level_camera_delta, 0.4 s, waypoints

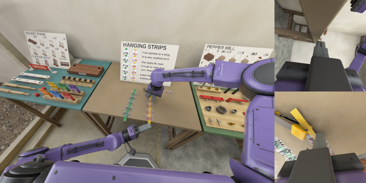R 112 523 373, 0 100 0, 89 0 -45, 0. L 67 544 191, 92 0 38, 0 -100 1, 2. Base. Camera 1306, 0 76 64, 100 0 0

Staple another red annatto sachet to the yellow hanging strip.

R485476497500500500500 L500500500501500501498 B500500500
